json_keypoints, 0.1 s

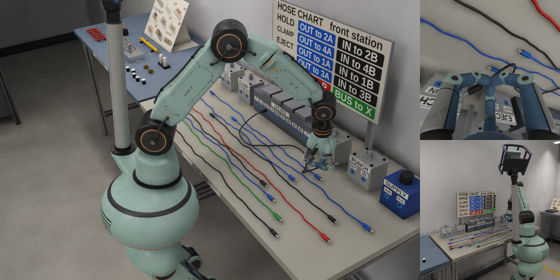R 446 -253 81, 9 6 -99, 4 100 7, 0, tips 0 -7 133, 5 4 132, -8 5 134. Base. Camera -385 -1133 1004, 36 75 -56, 88 -48 -7
{"arm": {"points": [435.3, -260.3, 200.6, 446.0, -262.6, 80.7, 446.8, -242.6, 82.0], "thumb": [0.0, -6.6, 133.0], "index": [5.3, 4.0, 132.0], "middle": [-7.8, 4.8, 134.0]}, "base": [0.0, 0.0, 0.000]}

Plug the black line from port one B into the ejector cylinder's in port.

{"arm": {"points": [435.0, -242.3, 196.7, 447.0, -245.7, 76.9, 444.7, -225.8, 77.8], "thumb": [0.0, 1.8, 126.5], "index": [-3.0, -2.0, 124.9], "middle": [4.2, -3.1, 124.0]}}
